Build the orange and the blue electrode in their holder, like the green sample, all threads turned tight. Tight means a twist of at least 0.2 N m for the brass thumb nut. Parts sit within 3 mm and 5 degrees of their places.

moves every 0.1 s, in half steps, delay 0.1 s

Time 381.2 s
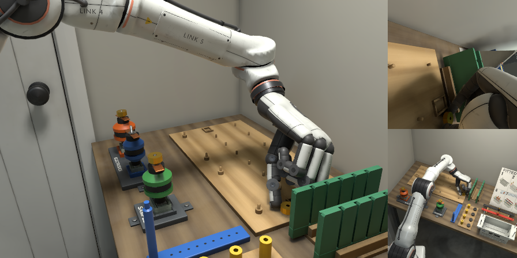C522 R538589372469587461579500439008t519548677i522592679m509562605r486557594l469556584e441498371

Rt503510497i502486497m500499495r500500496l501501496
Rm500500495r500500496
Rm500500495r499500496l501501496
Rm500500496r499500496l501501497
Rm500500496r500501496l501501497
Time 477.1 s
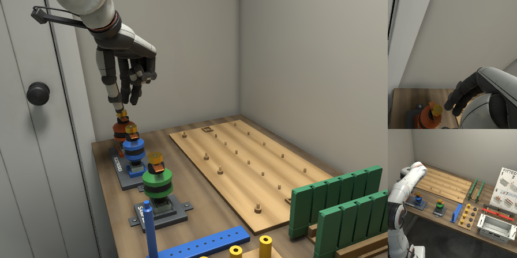C522 R455556434495600505522496597032t521540677i533594678m509593678r486557594l470556585e376460340

R492500516501464503500
R492500516501464503500
R493502514500466500500
R493508514500466500500
R494512513499468502500
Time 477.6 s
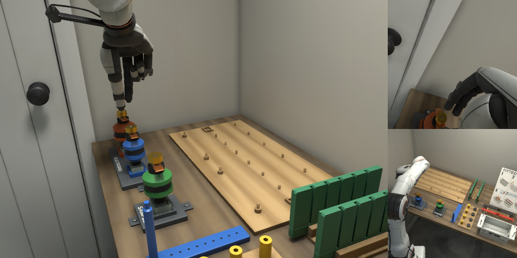C522 R452556438494600503489497599032t521540677i533594678m509593678r486557594l470556585e385461347

R496522507499478502500
R498532503
R497530501502498501500
R498522499
R499510497
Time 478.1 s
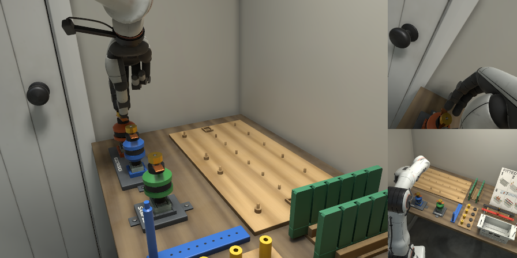C522 R451562440493600501472497596032t521540677i533594678m509593678r486557594l470556585e392463352

hold
hold
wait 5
Rt500506500i500494500m500495500
Rm500490500
Rt500506500i500494500m500495500
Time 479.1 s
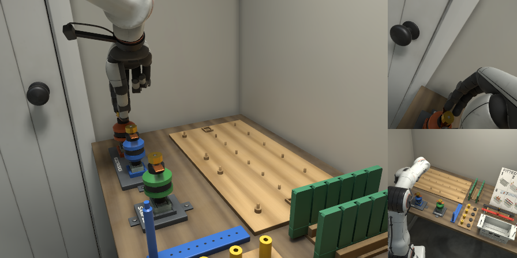C522 R451564440493600502472496596030t521541677i534592678m509592678r486557594l470556585e393463352

Rt500505500i500498500m500495500
Rt501512496i499493498m500497498r500500498l500500499
Rt503527490i498485495m499489495r500500496l500500496
Rt503532488i497483494m499487494r500500496l501500496
R500496500t504533487i497483494m499488494r500500496l501501496
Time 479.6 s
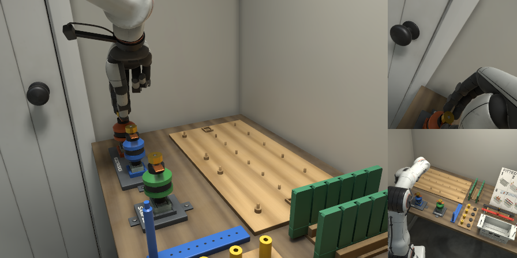C522 R451564440493600501472497596019t521546677i534588678m509585677r486557592l470556583e393463352

R498496499500510500500t504537485i497481493m499487494r500500496l501501496
R498496499502524501500t504538485i497480493m499487494r500500496
R497496498503534499500t504537485m500487494r500501496l500501497
R498496496503538499500t504535487i496482494m500489495r500501496l500501497
R497496498503540499500t504531489i497484495m500491497r499501496l500501497
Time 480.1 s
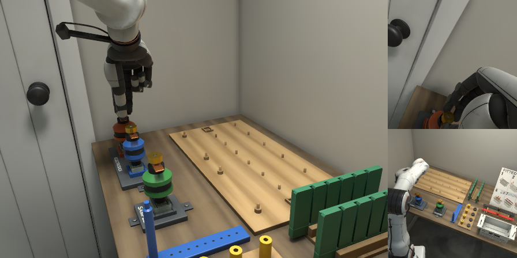C522 R451564440493600502487497599015t521547677i535587678m508580675r486557585l470557577e389462349

R498496499503540499500t503528490i497485495m500493497r499501496l500501497
R497496498503538499500t503524492i497487496m500495498
R497496498503538499500t502520494i497489497m500497499r500502498l500501498
R498496499502538497500t502517495i498490497m500498499
R498496499502540497500t502515495i498491497m500498499r500502499
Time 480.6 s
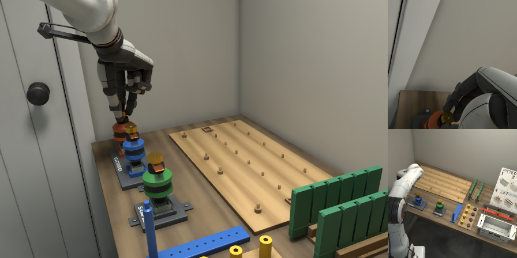C522 R451564440493600504524497597016t520547677i534587678m508581676r486559580l469559573e379460343

R497496498501540498500t502514496m500498499
R497496498501538498500t502515496
R498496499501534498500t503521494i498489497m500495498
R497496501501532498500t504523492i498488496m500494497
R497496501501532498500t504522493
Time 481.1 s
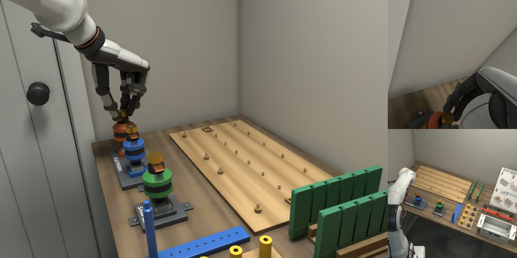C522 R451564440496600506556497583017t520546677i534587678m508582676r486561579l469559572e373460337

R497496501501530498500t503521493i497488496
R500496500501530498500
R500496500501530498500
R500496500501532498500
R497496501500534500500t504522493
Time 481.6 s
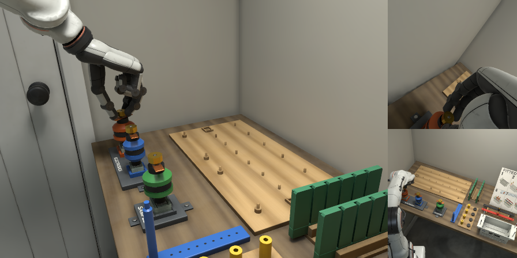C522 R450564440498600508578497563016t520547677i534587678m508581676r486561579l469559572e371460334

R499496502500536500500
R500496500499536497500
R501498498499530497500
R503496499499520497500
R503496499498510499500
